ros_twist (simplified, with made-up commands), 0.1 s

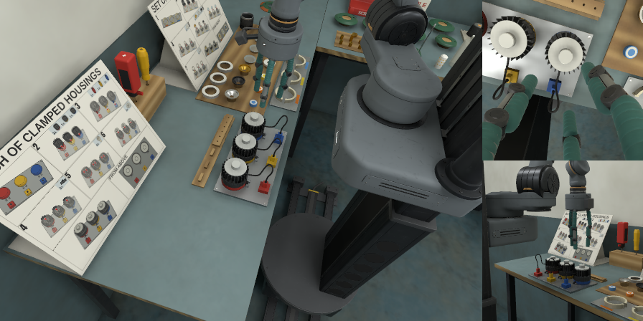R 341 -77 972, 1 0 -100, 85 -53 1, 61. Base. Camera 275 607 1521, 10 -62 -78, -96 -27 10

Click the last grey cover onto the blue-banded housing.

twist: {linear: {x: -0.033, y: 0.008, z: 0.074}, angular: {x: 0.00, y: 0.00, z: 0.00}}
gripper: {position: 0.060}
cmd_vel: {linear: {x: 0.000, y: 0.000}, angular: {z: 0.00}}
